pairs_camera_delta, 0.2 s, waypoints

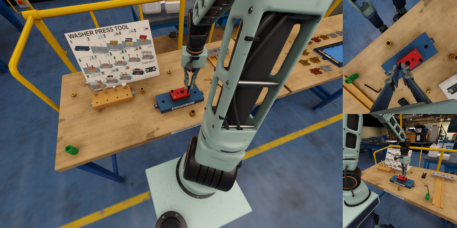R 87 -144 675, 0 54 84, -100 -4 2, 11. Base. Camera 625, 0 -53 -85

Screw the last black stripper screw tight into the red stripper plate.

position x=+0 y=+3 z=+5 rotation rx=+0.2 ry=+0.1 rz=-0.1 grip=-4 | base forward=+0 left=+0 turn_left=+0.0
